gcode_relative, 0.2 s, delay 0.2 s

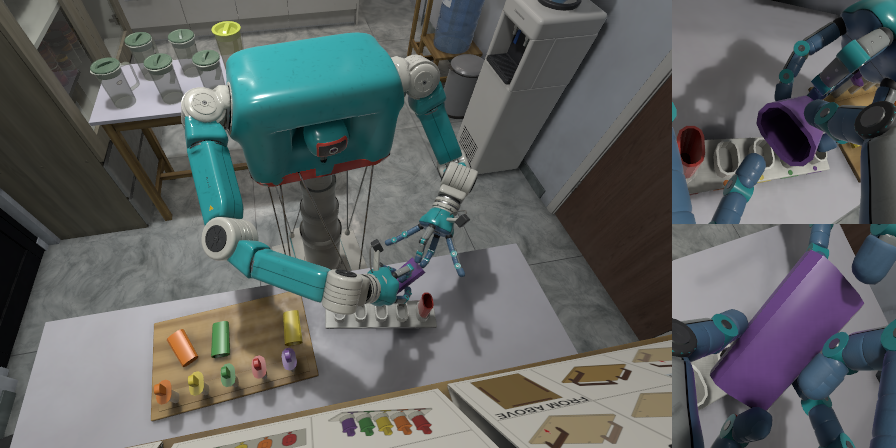R 507 75 972, -17 74 -65, 97 24 1, 39, tips 0 -38 124, 19 0 91, 0 15 125, -19 0 91. L 475 131 1002, 63 -64 -44, 13 -47 87, 39, tips 0 26 123, 93 0 112, 0 -27 123, -93 0 112. Base. Camera 810 -175 1732, -55 16 -82, 28 96 0

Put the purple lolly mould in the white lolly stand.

T1 G91 G1 X0.0 Y0.0 Z0.0 A0.0 B0.0 C0.0 S24.3
T2 G91 G1 X1.2 Y-3.0 Z-2.4 A0.0 B0.0 C0.0 S24.4
T2 M100 (thumb) 0.0 -2.9 0.0
T2 M100 (middle) 0.0 2.7 0.0
